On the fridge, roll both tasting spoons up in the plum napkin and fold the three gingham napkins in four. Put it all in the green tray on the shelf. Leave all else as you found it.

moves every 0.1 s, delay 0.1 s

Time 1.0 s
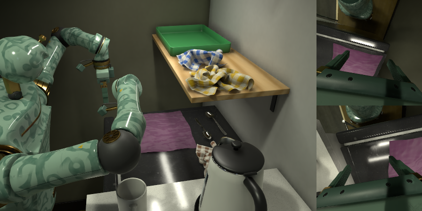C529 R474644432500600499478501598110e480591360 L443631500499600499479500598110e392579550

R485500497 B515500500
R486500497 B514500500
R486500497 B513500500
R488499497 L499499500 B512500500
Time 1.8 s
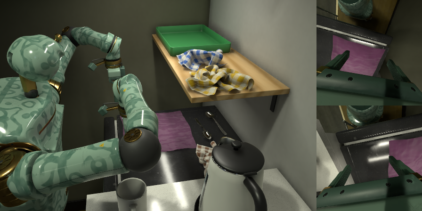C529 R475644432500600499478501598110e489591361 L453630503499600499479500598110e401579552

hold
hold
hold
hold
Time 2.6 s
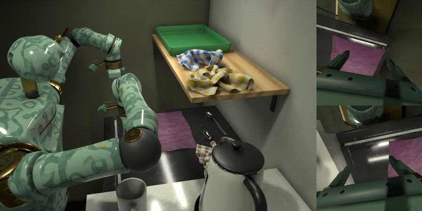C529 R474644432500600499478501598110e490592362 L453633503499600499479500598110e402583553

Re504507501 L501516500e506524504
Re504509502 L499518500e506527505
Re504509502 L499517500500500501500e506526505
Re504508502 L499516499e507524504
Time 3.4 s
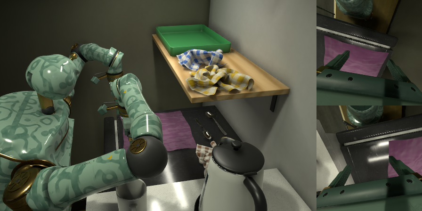C529 R474644433500600499478501598110e492598363 L453645503499600500479500598110e407601556

R500500499
hold
hold
hold
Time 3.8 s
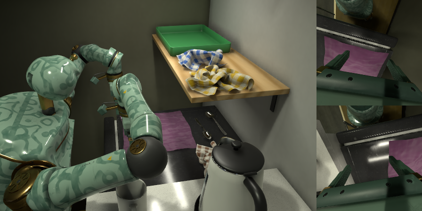C529 R474644432500600499478501598110e492598363 L453645503499600500479500598110e407601556

L510503497500500497497
L522505493501500495492
L534507490502501493500
L542508488502501491495
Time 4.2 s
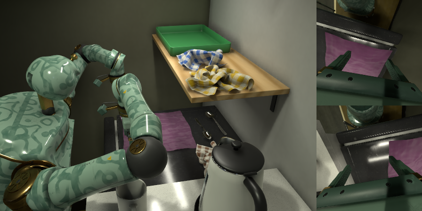C529 R474644432500600499478501598110e492598363 L461647500505600501479500598102e413600555

L545509488502501490500
L543508489502501490494
L541507491502502490500
L540507493501502490495
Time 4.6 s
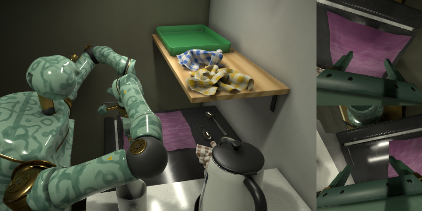C529 R474644432500600499478501598110e493598363 L479651496517598504481500598091e425600550

L538507496501502490500
L535506499502503490496
L533506501502504490500
L532505503501505490496
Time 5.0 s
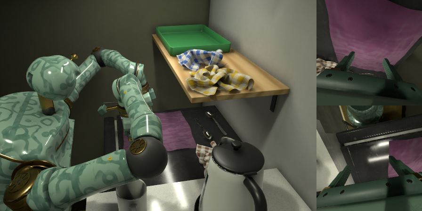C529 R474644432500600499478501598110e493598363 L494654495530595505485500599082e432604548

L530505504501506490500
L529504504501508491496
L528504503500511491500
L527504503500514490496
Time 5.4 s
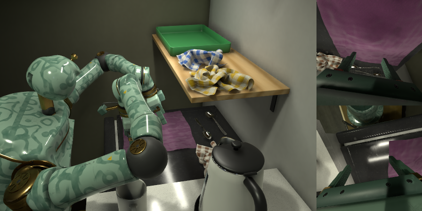C529 R474644432500600499478501598110e493598363 L507657496542591501496501600074e435610548

L526503503500515490500
L524502503499516491496
L520502502499516492500
L517502502499514493500
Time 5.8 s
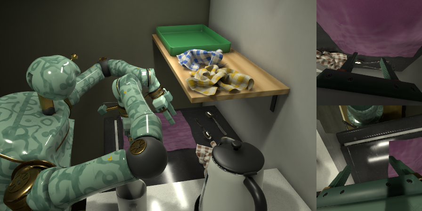C529 R475644432500600499478501598110e493598363 L517658497552585489519501598066e435617550

L512501501500511494500
L508500500500508496500
hold
L501500500500501499500
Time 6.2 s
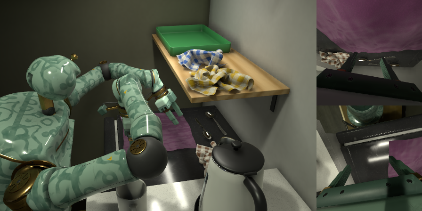C529 R474644432500600499478501598110e493598363 L521659497554582483531500595066e435621551

hold
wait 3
L499499499
L498498499
hold
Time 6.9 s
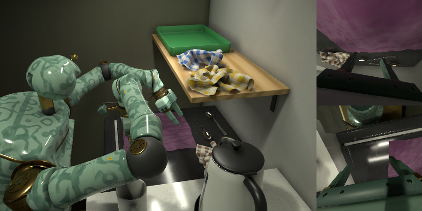C529 R474644432500600499478501598110e493598363 L521659497555582483531500595066e434621551

hold
hold
L502500500500505500497
L504499499500509500500
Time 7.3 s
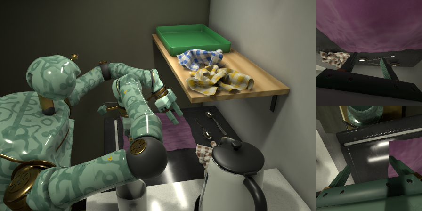C529 R474644432500600499478501598110e493598363 L521659497554582481533500594064e434621551

L507499499499514500500
L508500500499517499497
L509500500500518499500
L508500500500518500500
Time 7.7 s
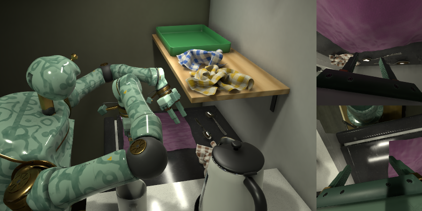C529 R474644432500600499478501598110e493598363 L524659497549581469553500585060e436624551

L509499499500517500500
L509500500500516499496
L509501501500515499500e510502493
L508501500500515499500
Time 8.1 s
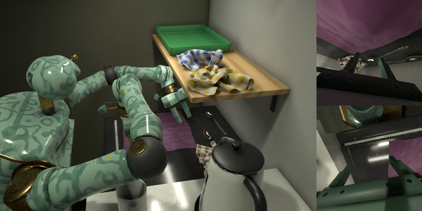C529 R474644432500600499478501598110e492598363 L528659497540581458572501570056e440626548

L508500500500514499500
L508501500500512500495
L509501501500511500500
L509501501500511500500
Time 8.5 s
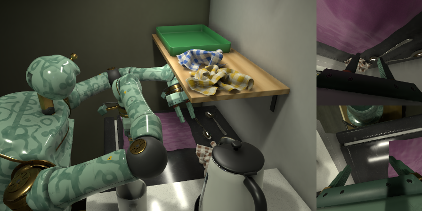C529 R475644432500600499478501598110e492598363 L532660497532581451584501555051e446627543

L509501501501509500500
L509502501501508499496
L510501501500507499500
L510502501500507500500
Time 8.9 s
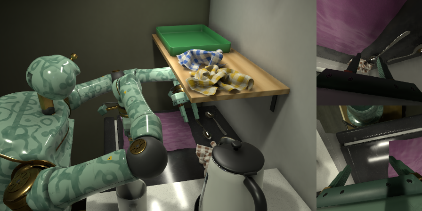C529 R474644432500600499478501598110e492598363 L536660498526581447590500544047e452628538

L510503502500505500500
L509503501500504500496
L509503501500503500500
L510503501501503499500
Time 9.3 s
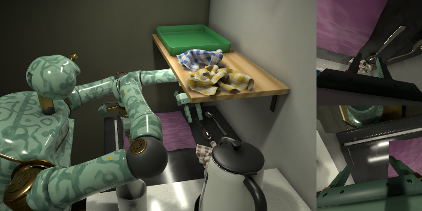C529 R474644432500600499478501598110e492598363 L540662498522581445593500537043e457628532

L510504501
L510507500500500500500
L510512499
L509515497
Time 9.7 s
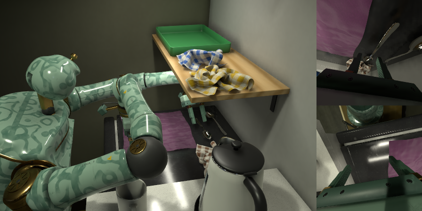C529 R474644432500600499478501598110e492598363 L545665498521581445593500536043e461629525

L507513497
L505510498
hold
hold
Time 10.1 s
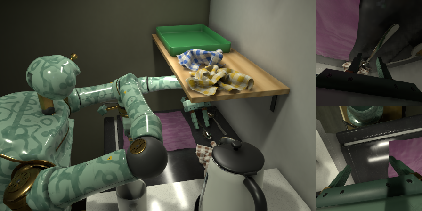C529 R475644432500600499478501598110e492598363 L547670497521581445593500536043e463631522

hold
hold
hold
L499500500500500500485
hold
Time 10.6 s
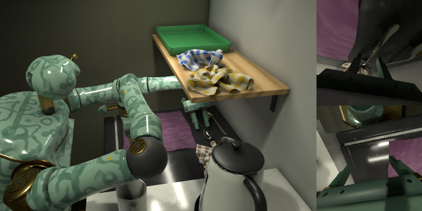C529 R475644432500600499478501598110e492598363 L547670497521581445593500536028e463631522

hold
L500499499
L500499499500500500486
hold
hold
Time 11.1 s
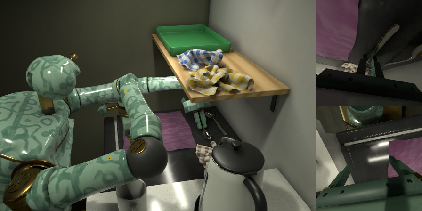C529 R475644432500600499478501598110e492598363 L547670497521581445593500536014e463631522

L499500500
L499500500500500500486
hold
hold
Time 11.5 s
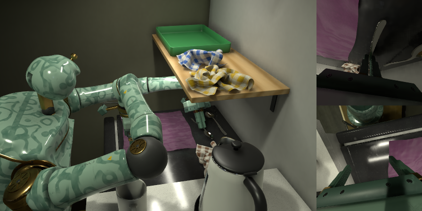C529 R474644432500600499478501598110e492598363 L547670497521581445593500536006e463631522

hold
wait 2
L497490499
L493481499
L487479498500501499500
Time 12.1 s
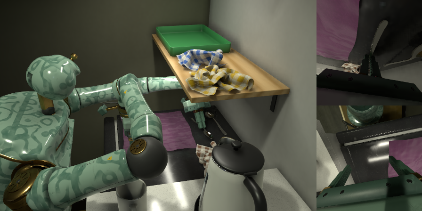C529 R475644432500600499478501598110e492598363 L546668497521581445593500536006e462629524

L481485496500502500500e484495523
L472491495500504500500e479498529
L465496494500506500500e475503530
L458499494499507500500e472504531
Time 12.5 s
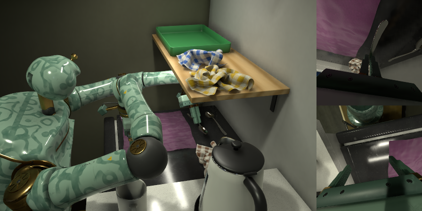C529 R475644432500600499478501598110e493598363 L537663496520581445594499533006e454629535

L456499494499507501500
L458499494500507501500
L463500493500505501500
L469507494
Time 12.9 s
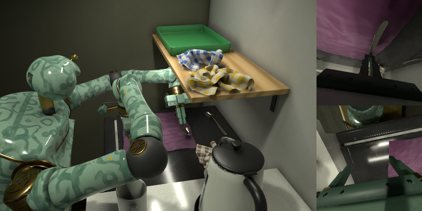C529 R475644432500600499478501598110e493598363 L520662493515581443597499524006e443630546

L477514495
L486516497499501500500
L491513498
L495507499
